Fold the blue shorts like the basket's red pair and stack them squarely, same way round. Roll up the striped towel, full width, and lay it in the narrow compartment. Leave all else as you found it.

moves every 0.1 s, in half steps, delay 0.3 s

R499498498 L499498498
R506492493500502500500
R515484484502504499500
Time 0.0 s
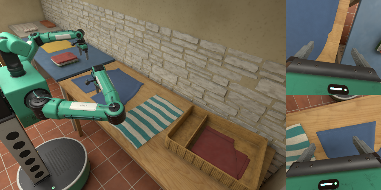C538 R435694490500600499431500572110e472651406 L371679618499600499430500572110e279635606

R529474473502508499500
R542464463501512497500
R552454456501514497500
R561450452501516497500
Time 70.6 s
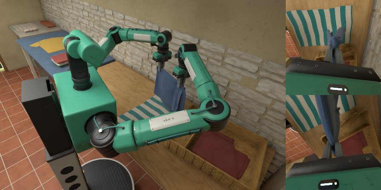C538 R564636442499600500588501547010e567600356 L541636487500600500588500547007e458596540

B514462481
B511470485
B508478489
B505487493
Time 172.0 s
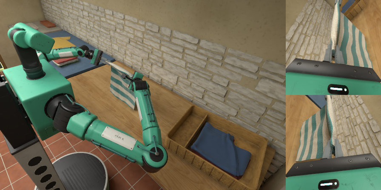C538 R490644483477528593536414535009e518653344 L449644526592528473463586465009e310650561

hold
hold
hold
hold
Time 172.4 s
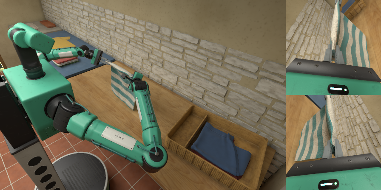C538 R490644483477528593536414535009e518653344 L449644526592528473463586465009e310650561

hold
hold
hold
hold
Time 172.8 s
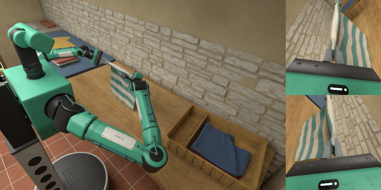C538 R490644483477528593536414535009e518653344 L449644526592528473463586465009e310650561

hold
hold
hold
hold
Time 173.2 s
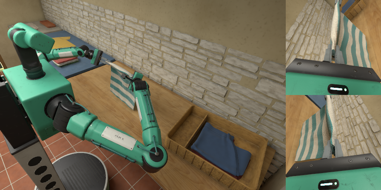C538 R490644483477528593536414535009e518653344 L449644526592528473463586465009e310650561

hold
hold
hold
hold
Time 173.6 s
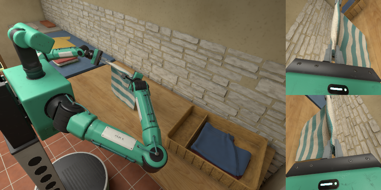C538 R490644483477528593536414535009e518653344 L449644526592528473463586465009e310650561

hold
hold
hold
hold
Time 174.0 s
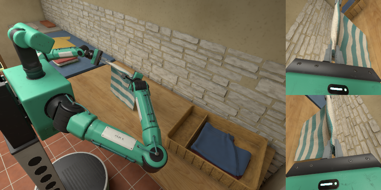C538 R490644483477528593536414535009e518653344 L449644526592528473463586465009e310650561

hold
hold
hold
hold
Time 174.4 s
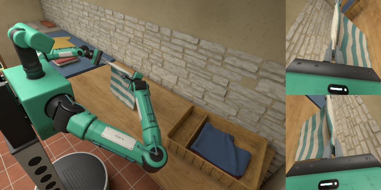C538 R490644483477528593536414535009e518653344 L449644526592528473463586465009e310650561

hold
hold
hold
R503494496506500493500 L498494501506498495500
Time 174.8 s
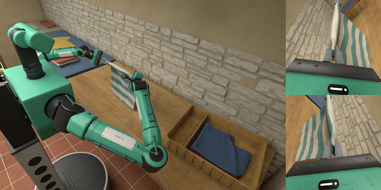C538 R490644483477528593536414535009e518653344 L449644526592528473463586465009e310650561

R501490497510500489500 L496490500512498488500
R500486496517502483500 L496484500518498483500
R500482496520502477500 L496482500521500479500
R499482494523502474500 L495480498524500476500
R497482495525500473500 L495480498525500473500
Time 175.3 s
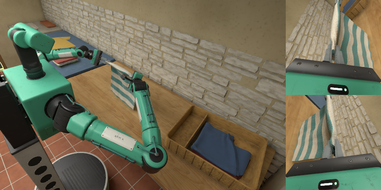C538 R490643483478525594532411531009e518654343 L449643526593525475468589469009e309651560

R497480495526500475500e494504487 L495480498525498473500e489506494
R498480496526502475500e495504489 L495480498527498472500
R497482495525502473500e494510492 L494480496527500472500
R497482495527500472500 L494480496525500473500
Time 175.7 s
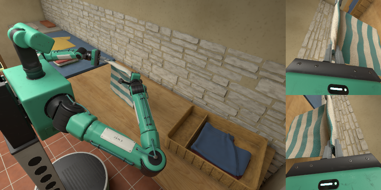C538 R489639482481513597516403516009e516655340 L448640526597513478483597484009e307652559

R497482495527500472500 L495480498525500473500
R497482495527502472500 L495480498525498473500
R497482495525502473500 L495482498525498473500
R497482495526500475500 L494482496525500473500
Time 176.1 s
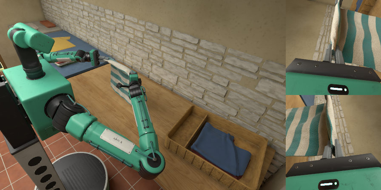C538 R489636482482499598498400498009e515656338 L447636525598499479501600502009e305654558

R497484495526500475500 L494482496527500472500
R497484495525502473500 L494484496525500473500
R497484495525502473500 L494486496525498473500
R497486495528500474500 L494486496525498473500
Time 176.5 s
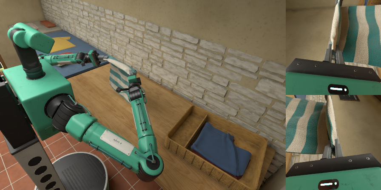C538 R488633481481485597480404481009e514660338 L447633524596485477520596519009e305660556

R497488495528500474500 L494486496525500473500
R497488495527502472500 L494486496525500473500
R496488495525502473500 L494488496525500473500
R496490495526500475500 L494490496523500474500
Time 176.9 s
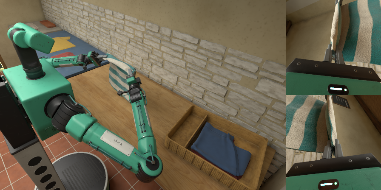C538 R487630480477471593464414464009e513662338 L446630523592472474537586536009e306666555

R497490495526500475500 L494490496523500474500
R497492495525500473500 L494492496525500473500
R497492495525500473500 L494492496525500473500
R496494495526500475500 L494492496525500473500
